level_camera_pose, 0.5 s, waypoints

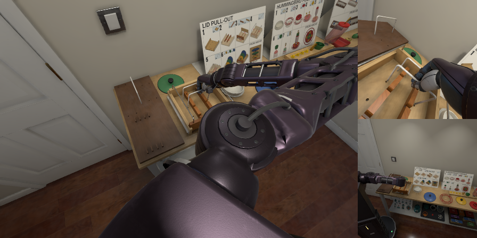R 99 513 457, -12 99 1, -52 -7 85, 0, tips 13 36 105, 18 43 105, 3 42 105, -11 38 102, -23 44 92. Base. Head -56 59. Camera 622, 0 86 51, 100 0 0
R525628364488599501448493585000t500500500i500500500m500500500r500500500l500500500 B500500500 E500500

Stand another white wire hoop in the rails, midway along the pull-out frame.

R525627364489599501449494586000t501505497i500496498m500499500r500499500l500500499 E499496
